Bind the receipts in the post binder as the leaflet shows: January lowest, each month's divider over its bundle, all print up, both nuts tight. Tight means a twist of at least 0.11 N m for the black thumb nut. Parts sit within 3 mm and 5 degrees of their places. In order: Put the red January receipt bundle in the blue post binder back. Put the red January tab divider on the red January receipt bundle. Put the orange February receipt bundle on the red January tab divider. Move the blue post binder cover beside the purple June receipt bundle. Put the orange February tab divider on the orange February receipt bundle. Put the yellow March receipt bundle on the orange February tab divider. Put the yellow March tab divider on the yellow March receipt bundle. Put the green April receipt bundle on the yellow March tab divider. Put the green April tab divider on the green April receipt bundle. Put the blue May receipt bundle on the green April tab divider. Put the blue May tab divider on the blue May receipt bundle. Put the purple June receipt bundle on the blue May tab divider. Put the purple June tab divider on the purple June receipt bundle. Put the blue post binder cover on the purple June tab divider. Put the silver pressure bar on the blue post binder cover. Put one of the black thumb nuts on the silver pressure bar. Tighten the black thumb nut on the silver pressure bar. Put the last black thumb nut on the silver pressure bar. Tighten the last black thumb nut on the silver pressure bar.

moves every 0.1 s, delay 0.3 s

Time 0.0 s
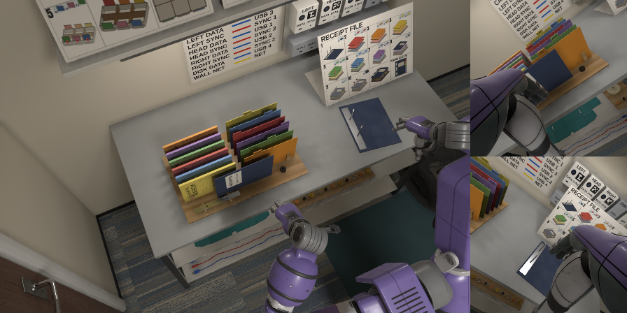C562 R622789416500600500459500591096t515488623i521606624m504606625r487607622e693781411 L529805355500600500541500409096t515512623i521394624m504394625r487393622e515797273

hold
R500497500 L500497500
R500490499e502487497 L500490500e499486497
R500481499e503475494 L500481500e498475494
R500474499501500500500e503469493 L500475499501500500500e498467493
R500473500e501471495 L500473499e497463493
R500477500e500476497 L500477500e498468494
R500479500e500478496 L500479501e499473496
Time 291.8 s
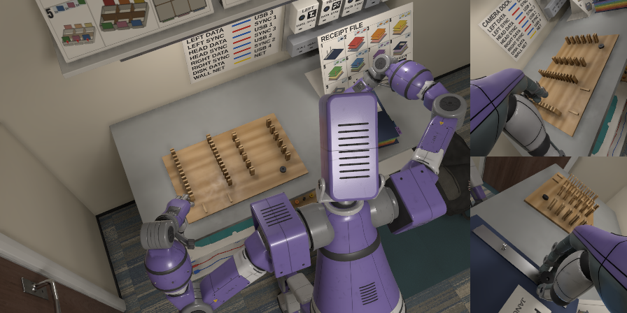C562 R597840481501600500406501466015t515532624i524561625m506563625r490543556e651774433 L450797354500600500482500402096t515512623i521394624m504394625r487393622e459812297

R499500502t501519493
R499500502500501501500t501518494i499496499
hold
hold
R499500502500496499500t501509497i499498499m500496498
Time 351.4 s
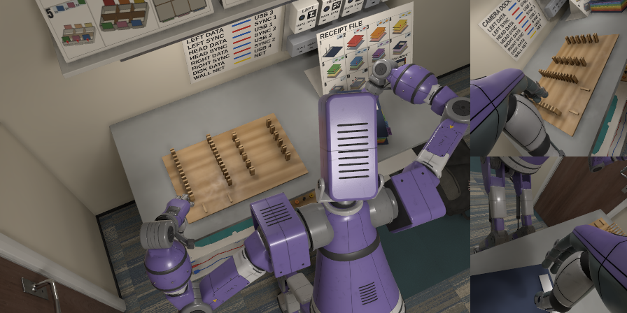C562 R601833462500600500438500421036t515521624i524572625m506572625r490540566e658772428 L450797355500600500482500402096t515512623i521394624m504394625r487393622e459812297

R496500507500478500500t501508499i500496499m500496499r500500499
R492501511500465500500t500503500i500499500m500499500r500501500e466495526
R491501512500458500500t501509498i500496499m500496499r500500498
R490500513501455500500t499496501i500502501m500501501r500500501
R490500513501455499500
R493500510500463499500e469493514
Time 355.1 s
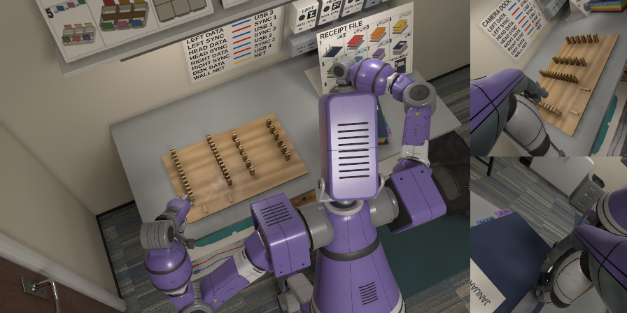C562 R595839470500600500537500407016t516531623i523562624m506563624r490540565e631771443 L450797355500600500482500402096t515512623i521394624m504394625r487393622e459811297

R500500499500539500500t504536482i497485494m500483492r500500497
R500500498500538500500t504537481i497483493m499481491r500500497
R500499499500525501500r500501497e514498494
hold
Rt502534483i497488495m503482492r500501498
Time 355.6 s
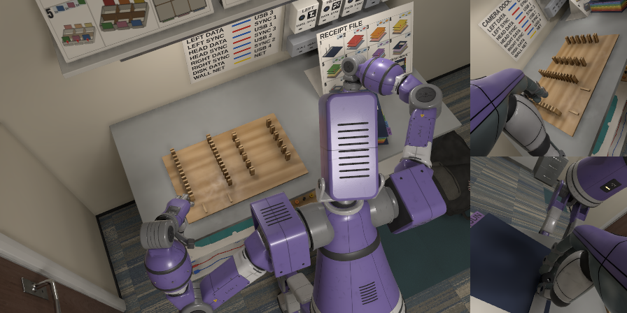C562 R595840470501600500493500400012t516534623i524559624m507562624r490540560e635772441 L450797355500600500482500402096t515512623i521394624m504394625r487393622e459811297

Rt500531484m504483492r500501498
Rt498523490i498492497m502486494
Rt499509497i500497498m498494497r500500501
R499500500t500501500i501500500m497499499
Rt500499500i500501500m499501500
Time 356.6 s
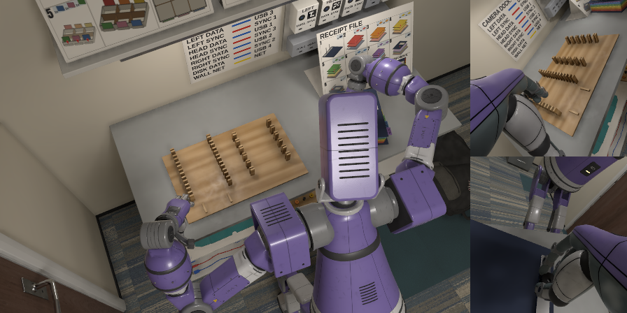C562 R595839470500600500478500402014t519532623i524559624m502563624r490542558e639772440 L450797355500600500482500402096t515512623i521394624m504394625r487393622e459811297

Rt497494500i499508501m503504500r500499506
Rt498498500m503501500
Rt499500500r500500502
R500499500
R500492500
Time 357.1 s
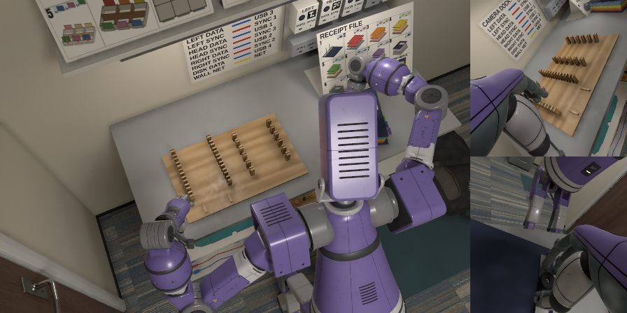C562 R595839470500600500479500402036t516521624i524573625m504572625r490540564e639772440 L450797355500600500482500402096t515512623i521394624m504394625r487393622e459811297

R500485500
R500482500
R500484499
R500490500
hold
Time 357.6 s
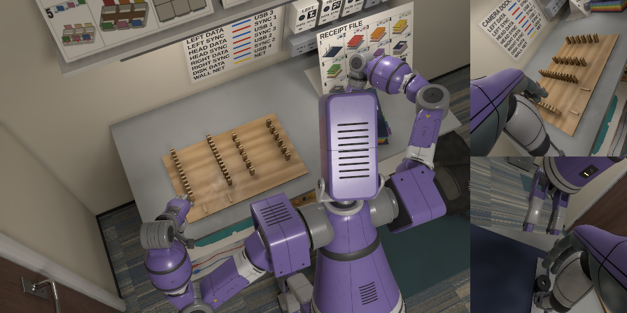C562 R595835470500600500479500402036t515521624i524573625m506572625r490540566e639771440 L450797355500600500482500402096t515512623i521394624m504394625r487393622e459811297

hold
hold
R500501500500489500500t500502500
R500502500500477500500t500509499i500496500m500496499r500500499
R499502501500466499500t500502500i500499500m500499500r500500501
R499502501500458499500t500509498i500496499m500495499r500500499
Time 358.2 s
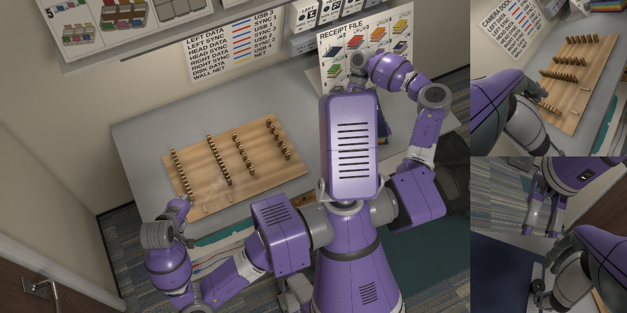C562 R595832470500600500479500402036t515521624i524573625m506572625r490540566e640769439 L450797355500600500482500402096t515512623i521394624m504394625r487393622e459811297

R498501500500455500500t500496501i500501501m500501501r500500501e482494507
R498500500500457500500i500501501e484485504 Le500500500
R499499501500463499500
R500499501500473499500
R500501500500485500500
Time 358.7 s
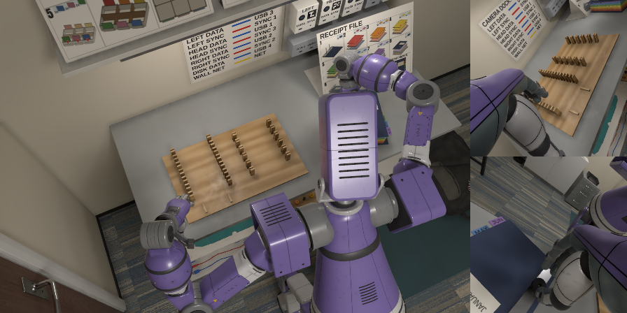C562 R595833470499600500540500408026t515528623i524570625m506569624r490540565e631768442 L450797355500600500482500402096t515512623i521394624m504394625r487393622e459811297

hold
R500500500
hold
R500501500
R500508500
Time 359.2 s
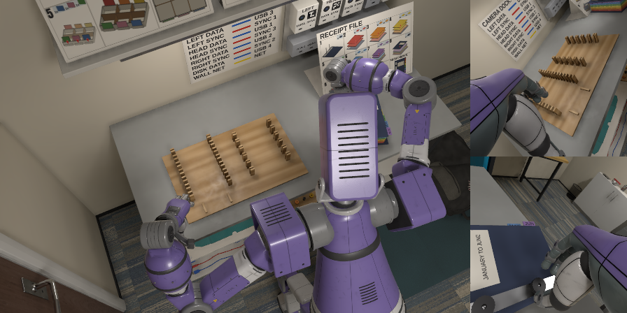C562 R595833470500600500574500433033t515523625i524571626m506571625r490540566e628764443 L450797355500600500482500402096t515512623i521394624m504394625r487393622e459811297

R500515500
R500517500
R500513500
R500507500
R500502500
hold
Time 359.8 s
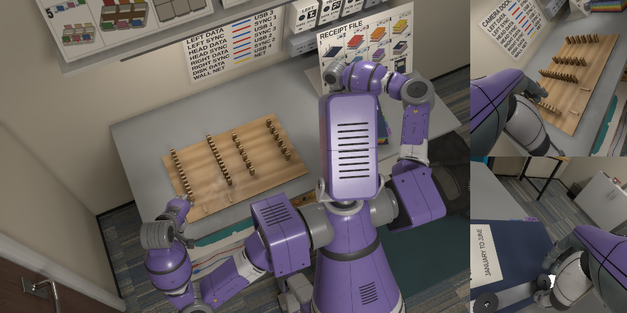C562 R595838470500600500574500432033t515523625i524571626m506571625r490540566e628767443 L450797355500600500482500402096t515512623i521394624m504394625r487393622e459811297

hold
R501500500t500504500i500495500m500497500
Rt500510500i500490500m500491500
R501500500t500505499i500497499m500498499
Rt501518495i499491497m500492497r500500498
Rt500503500i500495500m500496500r499500500
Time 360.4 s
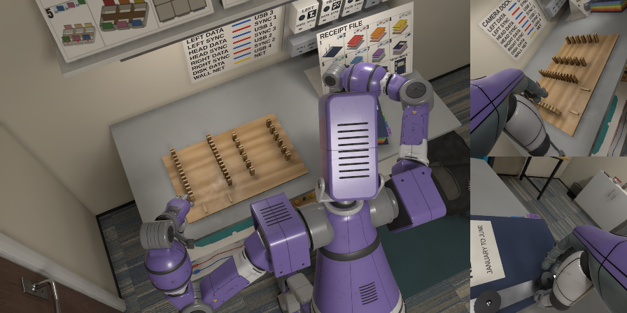C562 R595840470500600500574500432030t515524625i524569626m506569625r490540566e628768443 L450797355500600500482500402096t515512623i521394624m504394625r487393622e459811297

R500499500500502500500t500497501i500497501m500497501r500500501e499496500
R501499499500516500500t500503499i500501500m500499500r500500501
R501500500500531500500t502521492i499494497m500493496r500500498
R500501500500539500500t504535484i498486493m499485492r500500497
R501500499500538500500t505537482i497484493m499483491r500500497
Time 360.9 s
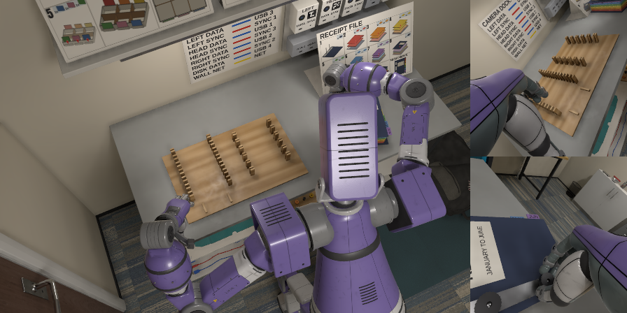C562 R595839470500600500571500430018t515529625i524561626m506563626r490540566e627767443 L450797355500600500482500402096t515512623i521394624m504394625r487393622e459811297

R501500499500524500500t506536482i497483493m499482491r500500497
R501499499500509500500r500500497
R500499499m501483492r500500497
Rr500501497
R500500499500501500500
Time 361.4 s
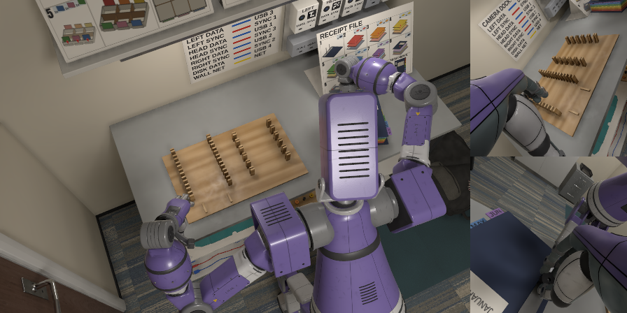C562 R595840470500600500524500403012t515533623i523560624m504562624r490540562e631770443 L450797355500600500482500402096t515512623i521394624m504394625r487393622e459811297

R501500499500508500500t504536482r500501497
R501500500499513500500t503535483
R501500499499510500500t504534484i497485494m499484493r500501498
hold
Rt505533485i497486494m499485493r500501499
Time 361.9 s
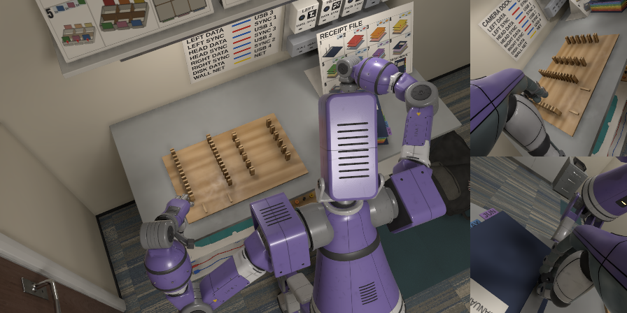C562 R595839470500600500516500401013t515533623i524559624m506562624r490541558e632770442 L450797355500600500482500402096t515512623i521394624m504394625r487393622e459811297

R500500499500500500500t505532485r500501499
R500500499500502500500t504531486
R500500499500513500500
R500500499500523500500e513497493
R500500499500519500500
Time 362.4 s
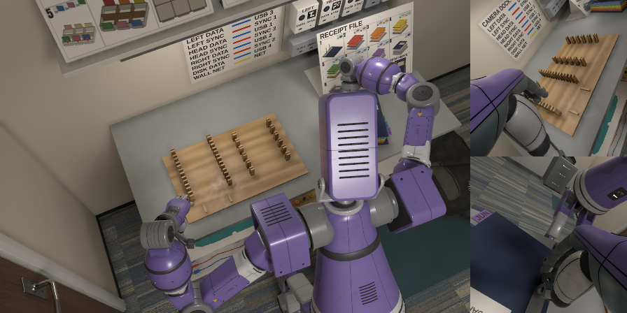C562 R595839470500600500509500400013t515533623i523560624m505562624r490543556e633771442 L450797355500600500482500402096t515512623i521394624m504394625r487393622e459811297

hold
hold
hold
R500500499500513501500
R500500499500525500500
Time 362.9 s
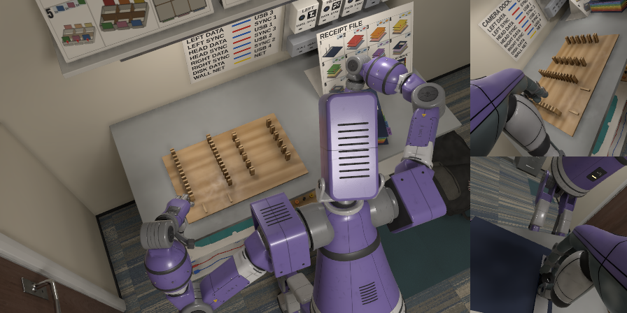C562 R595840470500600500485500401013t515533623i523560624m505562624r490543556e637770441 L450797355500600500482500402096t515512623i521394624m504394625r487393622e459811297

R500500500500519500500
R500500500500507500500
hold
hold
R500500500500514500500
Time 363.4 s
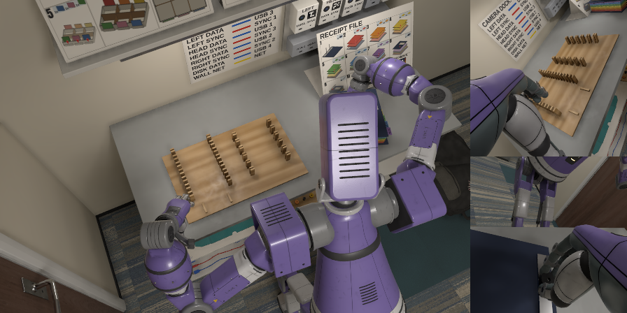C562 R595840470500600500462500407013t515533623i523560624m505562624r490543556e641771439 L450797355500600500482500402096t515512623i521394624m504394625r487393622e459811297

R500500500500525500500
R500499500500519500500
R500500500501507500500t504532485i498485494
hold
hold
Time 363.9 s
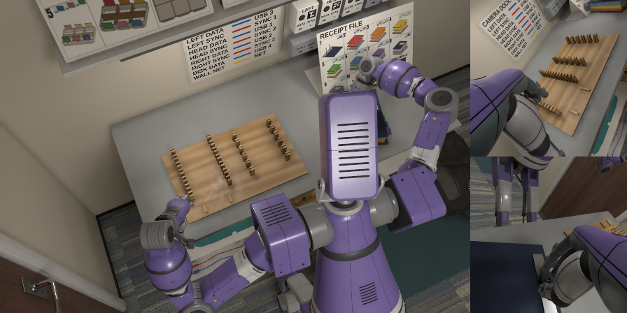C562 R595839470500600500443500418013t515533623i523560624m505562624r490543556e645771437 L450797355500600500482500402096t515512623i521394624m504394625r487393622e459811297

R500500500500514500500
R499500500500525500500
R500499500500519501500
hold
R499500500
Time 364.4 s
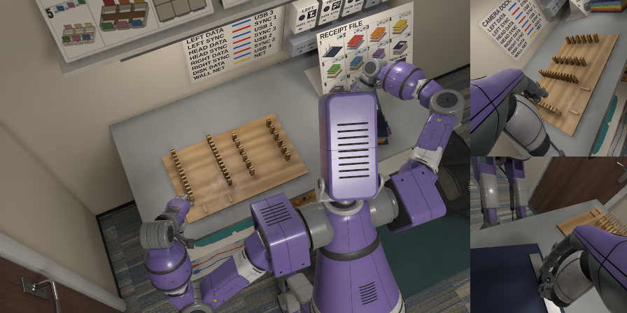C562 R595840470500600500435500424012t515533623i523560624m505562624r490543556e649771435 L450797355500600500482500402096t515512623i521394624m504394625r487393622e459811297

R499500500500500500500t504531486
R499500500500502500500
R499500500500513500500
R499500500500524500500
R500499500500519500500e513497489
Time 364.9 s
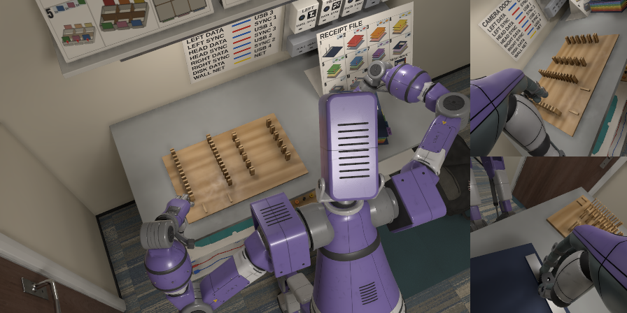C562 R595840470500600500423500436012t515533623i523560624m505562624r490543556e653771432 L450797355500600500482500402096t515512623i521394624m504394625r487393622e459811297

hold
R499500500500501500500t504530487
hold
hold
R500500500500507500500
